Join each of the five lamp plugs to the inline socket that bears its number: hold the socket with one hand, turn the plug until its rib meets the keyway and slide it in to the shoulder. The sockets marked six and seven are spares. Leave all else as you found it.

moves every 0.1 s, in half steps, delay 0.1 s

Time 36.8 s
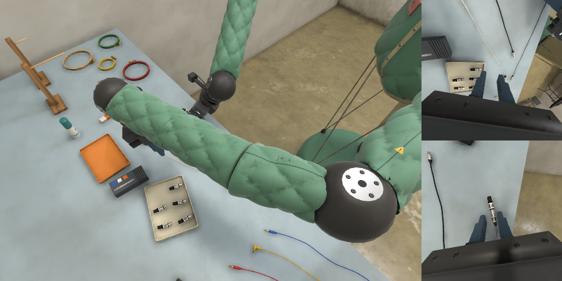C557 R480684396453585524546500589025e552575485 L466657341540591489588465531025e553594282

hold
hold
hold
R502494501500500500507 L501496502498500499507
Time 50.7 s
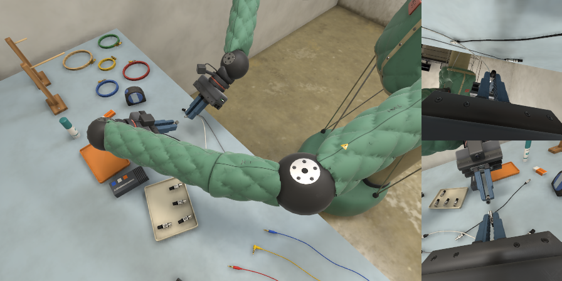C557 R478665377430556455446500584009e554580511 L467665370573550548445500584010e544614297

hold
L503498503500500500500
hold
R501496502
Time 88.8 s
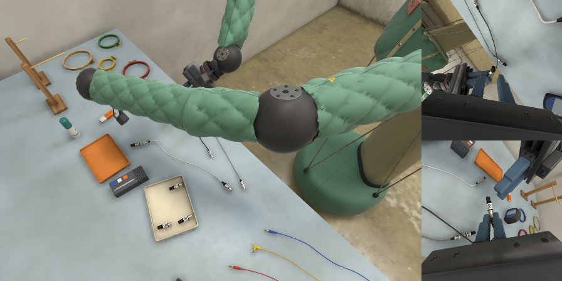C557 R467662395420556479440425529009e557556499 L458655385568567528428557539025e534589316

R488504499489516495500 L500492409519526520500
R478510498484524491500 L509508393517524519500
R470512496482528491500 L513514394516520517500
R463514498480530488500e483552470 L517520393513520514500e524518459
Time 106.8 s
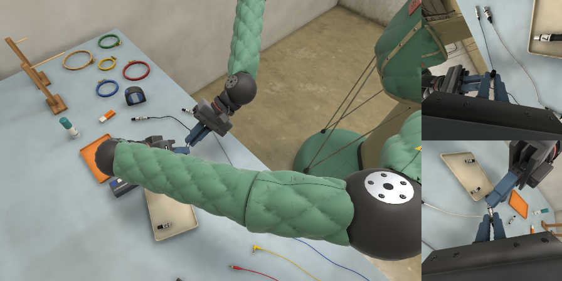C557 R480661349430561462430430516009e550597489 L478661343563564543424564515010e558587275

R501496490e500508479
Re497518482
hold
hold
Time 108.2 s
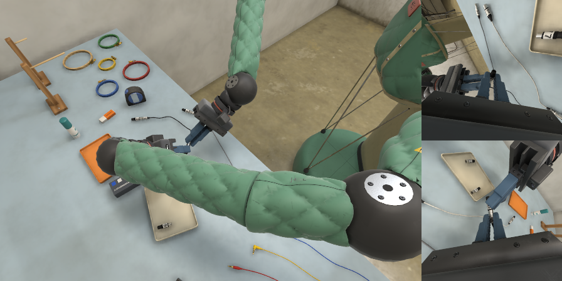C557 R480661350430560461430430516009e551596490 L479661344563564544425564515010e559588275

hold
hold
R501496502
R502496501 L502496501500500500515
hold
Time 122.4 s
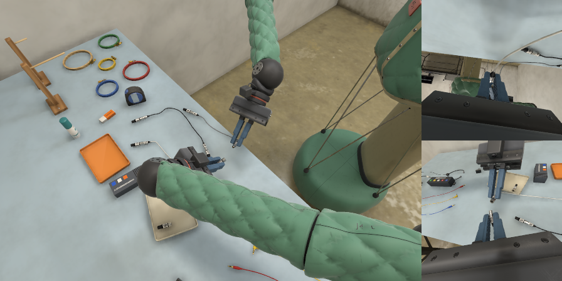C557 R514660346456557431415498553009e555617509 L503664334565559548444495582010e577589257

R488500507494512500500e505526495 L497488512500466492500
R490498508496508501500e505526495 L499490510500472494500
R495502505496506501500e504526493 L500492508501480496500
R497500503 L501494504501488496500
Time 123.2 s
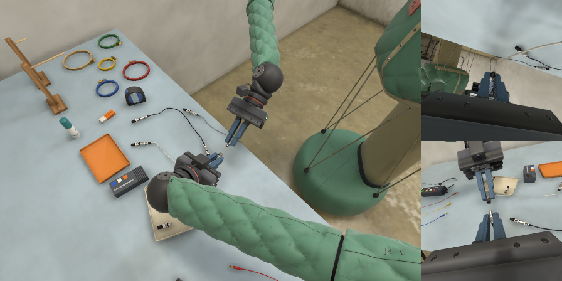C557 R510661347448552433421500561009e556625509 L502661337552553567421500562010e585591252

hold
hold
hold
R492480492 L504496501
R482462483
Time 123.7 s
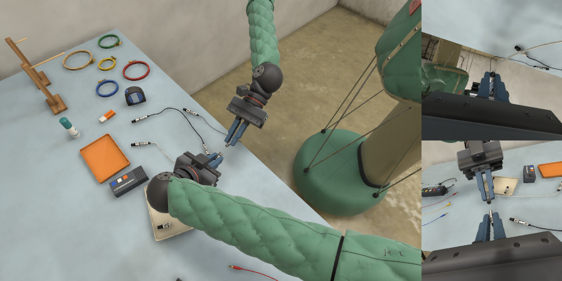C557 R510661348448552433421500561009e556625510 L502661337552553567421500561010e584591252

R477452477
R477454479
R481462485500500500500e489466472
R486472490
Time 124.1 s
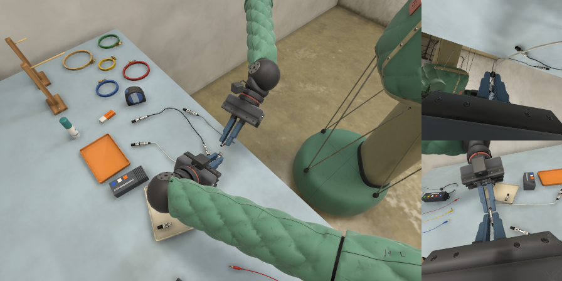C557 R505654343448552433421500561009e554619505 L502661337552553567421500561010e584591252

R493482494
R499490498
hold
R502496501
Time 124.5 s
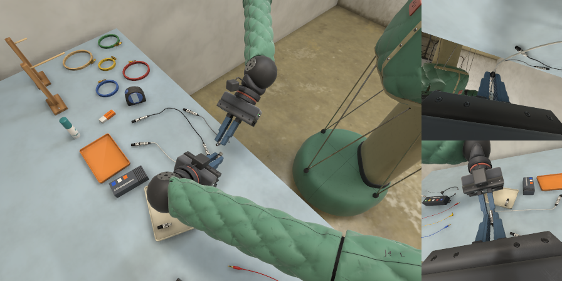C557 R503650342448553433421500561009e553615503 L502661337552553567421500561010e585592252

hold
hold
R505500497498500491500 L501494496500502506500
R508504494495500482500 L498494491499504512500
R509508490493502473500 L496492484499506518500
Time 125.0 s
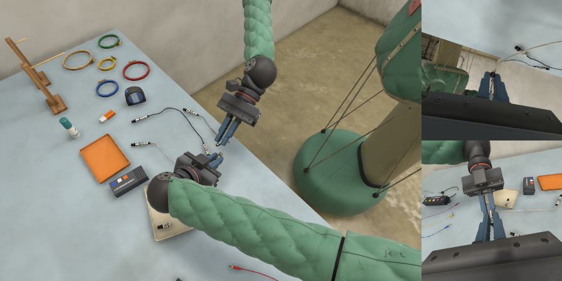C557 R503650341449553433421502561009e553615503 L502661336552553567421499562010e585592251

R511510489493502467500 L495492482500506523500
R510510486492502462500e498504477 L493490479499506525500
R508508486490502462500e498504477 L493492479499506525500
R507508483489504464500e499508475 L493492479499508525500
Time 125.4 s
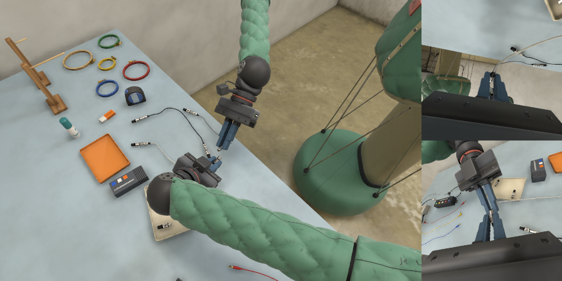C557 R504653339460560430425523562009e553616501 L500660333546561565425488565010e588591249

R507508481491504464500e500518471 L495492480500508523500
R505506481491502464500 L495490482500508523500
R503506480491502464500 L495490480499508525500
R500504479491502464500 L495490480499506525500
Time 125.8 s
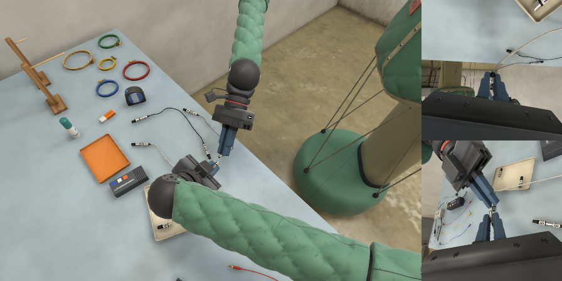C557 R505655335475563426435545561009e553618497 L498659328539568563432475569010e592591247

R500506477491502464500 L495490480499506525500
R500504479492502469500 L497490482500506521500
R498504485492502475500 L498492485500506516500
R501502490495502482500 L498494491501504513500
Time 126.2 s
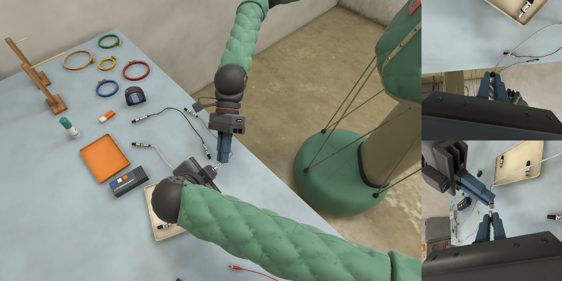C557 R504657330489563423449563558009e554625492 L497658324530573561440464572010e597591244

R502500494495502488500 L499494496500502508500
R501498496498502493500 L501494498500500506500
R501498498499500496500
L502496501
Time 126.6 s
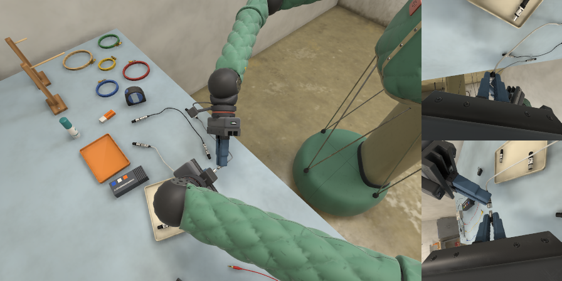C557 R504658328494561421457570557009e555629489 L496658322526575561444460573010e599592243

hold
hold
hold
L504496501
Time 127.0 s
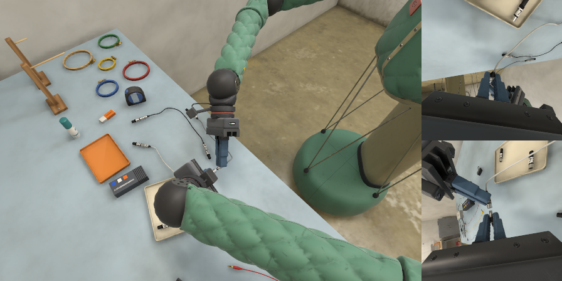C557 R504658328495561421457570557009e555629489 L496658322526575561444460573010e599592243

hold
hold
hold
R500496500
R497496497
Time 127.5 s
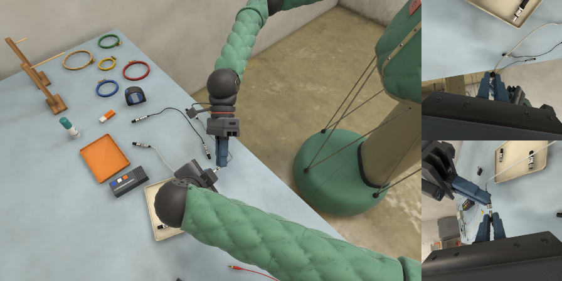C557 R504658328495561421457570557009e555629489 L496658322526575561444460573010e599592243

R497496497
R499496498
R499496498
R499496498
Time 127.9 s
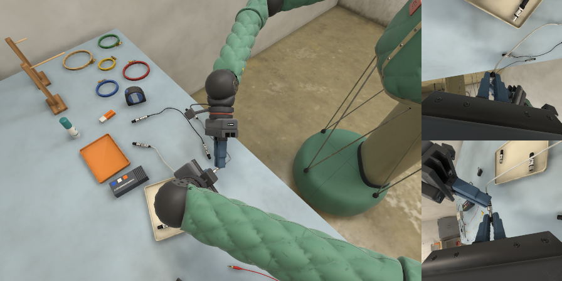C557 R503658327495561421457570557009e555629488 L496658322526575561444460573010e599592243

R498496499
R497496497 L503496503500502500500
R495496496
R495496496
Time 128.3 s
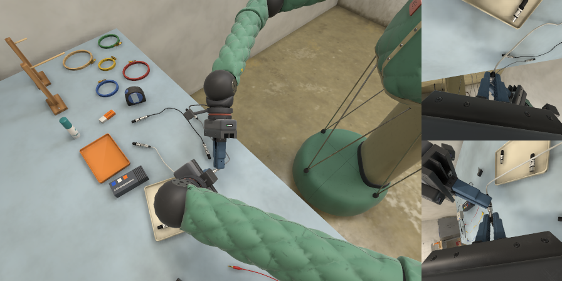C557 R502658326496561421457571557009e555629487 L496658322525575561444460573010e599592243

hold
hold
hold
hold
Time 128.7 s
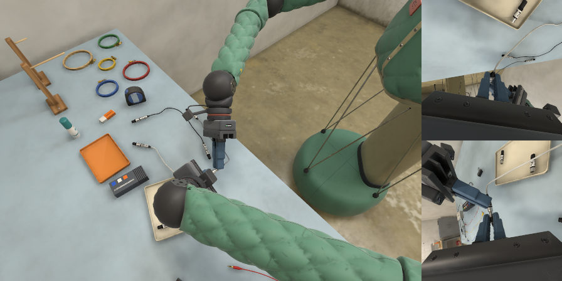C557 R502658326496561421457571557009e555629486 L496658322525575561445460573010e599592243

hold
R497496497
R495496496498502499500
R493496496495502496500
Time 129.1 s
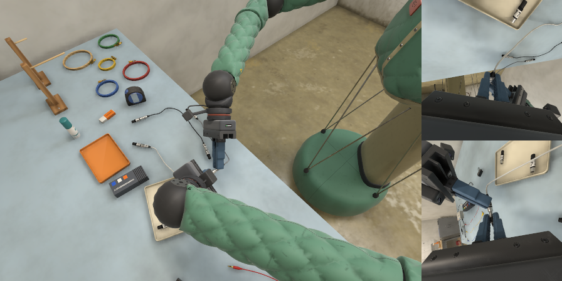C557 R502658326496561421457571557009e555629486 L496658321525575561445460573010e599592243

R493496496489502495500
R495498496487502494500 L509498507
R495498496489502495500
R493496496496504499500
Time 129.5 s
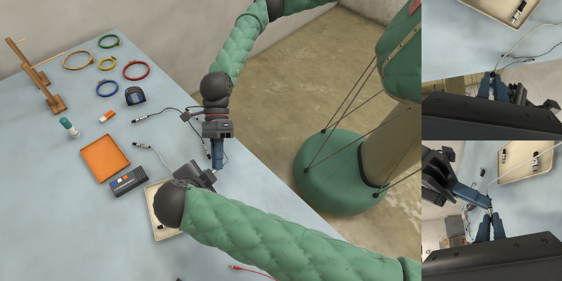C557 R501658326500556417461576552009e556634486 L495658321525576561444460573010e599592243

R491496493503504505500
R489496493
R491498493
hold
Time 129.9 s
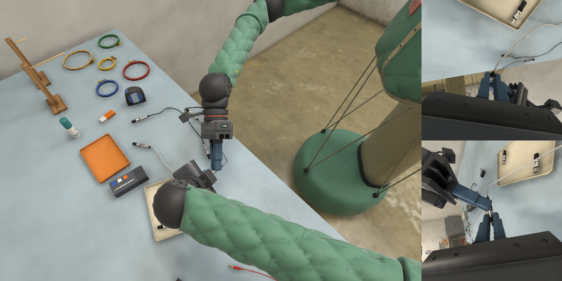C557 R500658325499557418460575553009e556633484 L495658321525576561445460573010e599592243

hold
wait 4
R498498499
R503498503
R508496508
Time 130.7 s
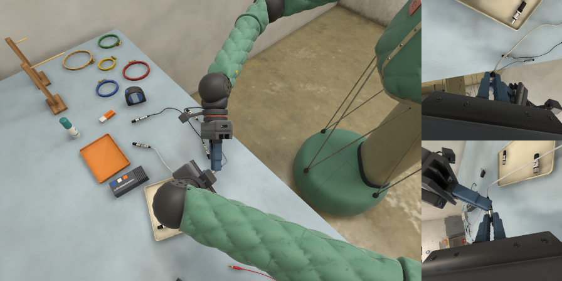C557 R500658325499557418460575553009e556633484 L495658321525576561445460573010e599592243

R510496509
R509496507
hold
hold
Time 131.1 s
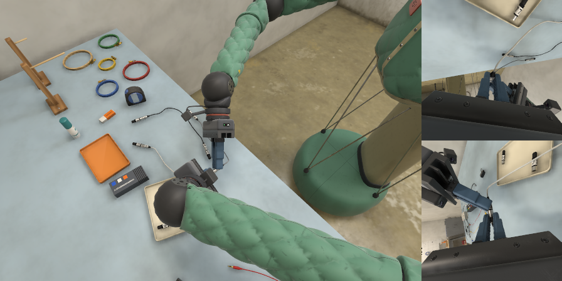C557 R501658326497557418460575553009e556633486 L496658322526575561445460573010e599592243

R502496501
L502496501498500499515
L502496501
R501496502
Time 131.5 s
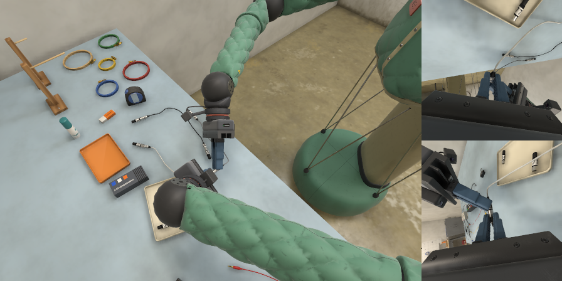C557 R501658326497557418460575553009e556633486 L496658322526575561444460573016e599592243

hold
hold
hold
L497480489
L492464475
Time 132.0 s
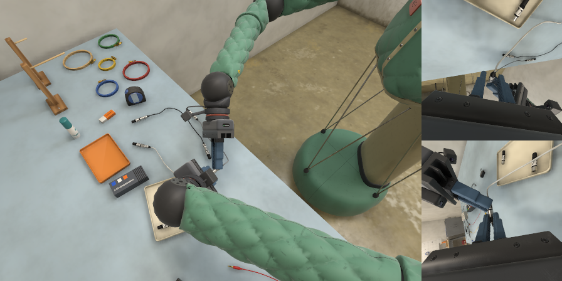C557 R501658326497557418460575553009e556633486 L496658322526575560444461573025e599592243

L489460464491498493500
R504496501502500501500 L488468459481500486500e463480521
R509504505507500506500 L487480457476500483500
R517512507514500510500 L489490458476500481500
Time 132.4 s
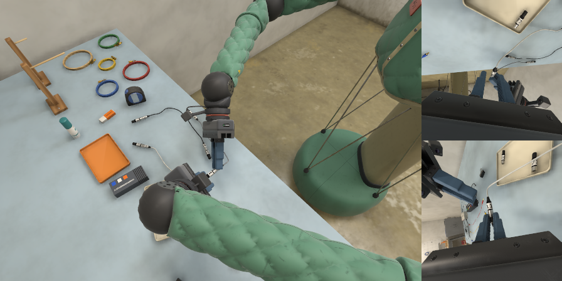C557 R501658326497558418460574554009e556633486 L493651314531578554442470576025e597590244

R524522511522500517500 L493498459478500483500
R532526511528500520500 L493498467481502486500
R536528512531500523500 L496496476486500490500
R537526515531500523500 L500496485491500493500
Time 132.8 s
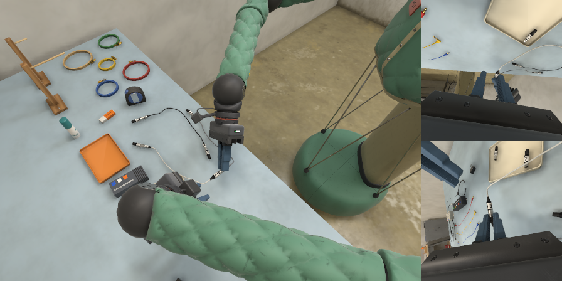C557 R506663327490569428452560564009e553625487 L491651306539581543440487579025e592587247

R537528515531502523500 L500496492495500496500
R533528515529502523500 L501496496
R532530513529500523500e495456459 L502496501498500499500
R530532512531500523500e496456453
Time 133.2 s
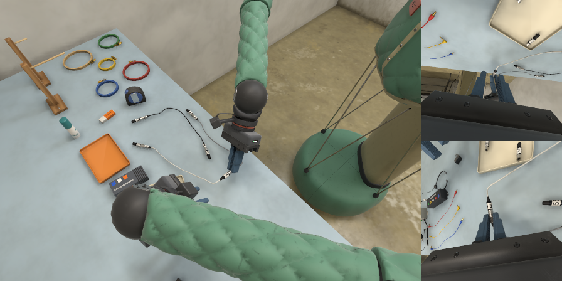C557 R513670330477580444445537575009e551613485 L490651304541581541439491579025e590587248

R526534509531502523500e498460446
R523538508530502521500
R515534506526500520500
R509530507520500516500
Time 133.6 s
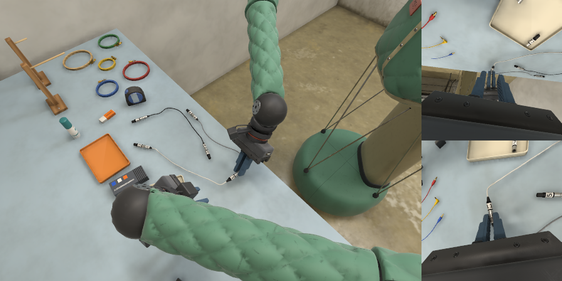C557 R517678331464585462442512580009e551603476 L490651304541582540439492579025e590586249

R505524504514500510500
R501518502509502507500
R502512501
R504508501502500501516
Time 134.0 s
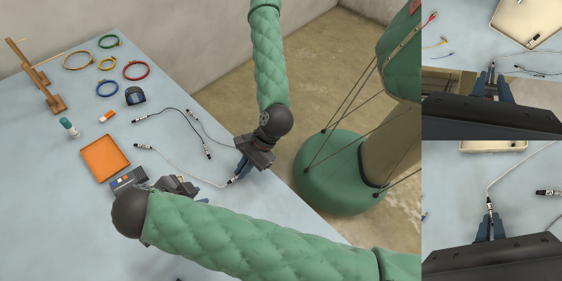C557 R517683332458586470442500581009e551601470 L490651304541582540439492579025e590586249

hold
hold
hold
hold
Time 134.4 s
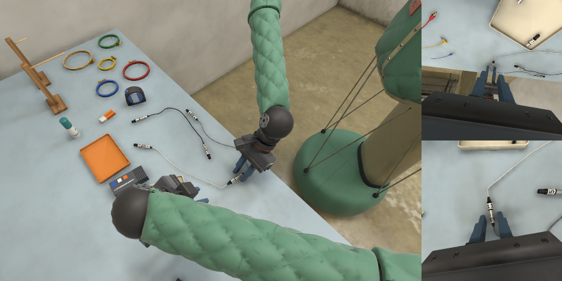C557 R518684332459586470441500581025e551602470 L490651304541582540439492579025e590586249

hold
hold
R502476501
R503452503
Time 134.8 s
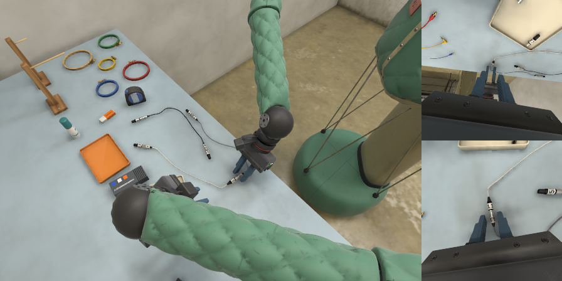C557 R518684332459586470441500581025e551602470 L490651304541582540439492579025e590586248

R507430506
R512420510e499460504 Le483504510
R520412512e500452508
R524418517 Le482496512
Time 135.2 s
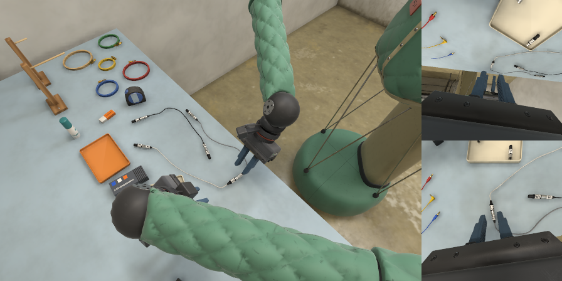C557 R519670333458586470441500581025e551595472 L490651304541582540439492579025e590587248

R524430517
R519442515
R514458510
R509470507
